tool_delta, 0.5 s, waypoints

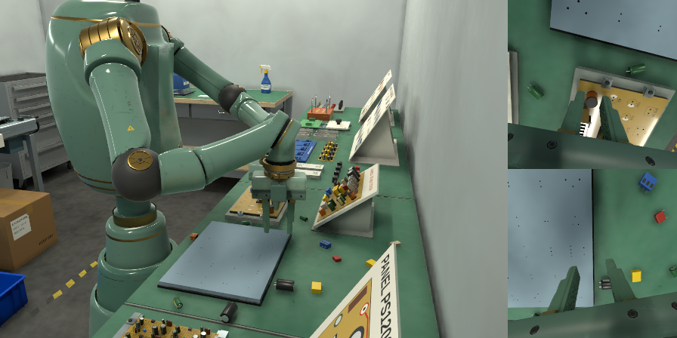R 52 408 807, 0 100 0, 100 0 -7, 38. L 45 458 1041, 0 100 1, -96 0 28, 23. Base. Camera 1306, 0 32 95, 100 0 0

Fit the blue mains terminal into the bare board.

R571587538500500570500 L499499485 B500500500
